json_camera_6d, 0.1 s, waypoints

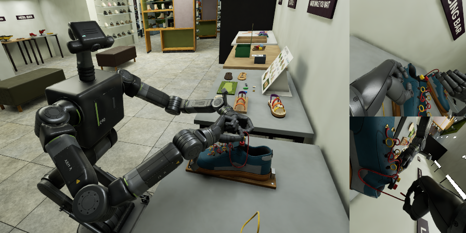R 240 58 704, 100 7 -6, 8 -49 87, 0, tips 18 39 106, 19 52 108, 7 45 62, -10 43 56, -22 42 50. L 260 67 831, -32 61 -72, -94 -11 32, 5, tips 18 -32 107, 18 -61 108, 6 -43 74, -10 -40 66, -22 -39 59. Base. Camera 607, -6 -88 -47
{"right": {"position": [0.240, 0.058, 0.704], "rotation": [-0.030, 0.867, 0.498, 0.082, -0.494, 0.865], "gripper": 0.000, "thumb": [0.018, 0.039, 0.106], "index": [0.019, 0.052, 0.108], "middle": [0.007, 0.045, 0.062], "ring": [-0.010, 0.043, 0.056], "little": [-0.022, 0.042, 0.050]}, "left": {"position": [0.260, 0.067, 0.831], "rotation": [-0.118, -0.783, -0.610, -0.940, -0.110, 0.322], "gripper": 0.005, "thumb": [0.018, -0.032, 0.107], "index": [0.018, -0.061, 0.108], "middle": [0.006, -0.043, 0.074], "ring": [-0.010, -0.040, 0.066], "little": [-0.022, -0.039, 0.059]}, "base": [0.000, 0.000, 0.000]}

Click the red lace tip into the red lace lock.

{"right": {"position": [0.245, 0.057, 0.718], "rotation": [-0.032, 0.866, 0.499, 0.083, -0.495, 0.865], "gripper": 0.000, "thumb": [0.019, 0.049, 0.100], "index": [0.021, 0.042, 0.101], "middle": [0.007, 0.045, 0.062], "ring": [-0.010, 0.042, 0.056], "little": [-0.022, 0.042, 0.050]}, "left": {"position": [0.260, 0.067, 0.831], "rotation": [-0.125, -0.784, -0.608, -0.941, -0.101, 0.324], "gripper": 0.005, "thumb": [0.018, -0.033, 0.107], "index": [0.018, -0.062, 0.108], "middle": [0.006, -0.043, 0.074], "ring": [-0.010, -0.040, 0.065], "little": [-0.022, -0.039, 0.059]}, "base": [0.000, 0.000, 0.000]}
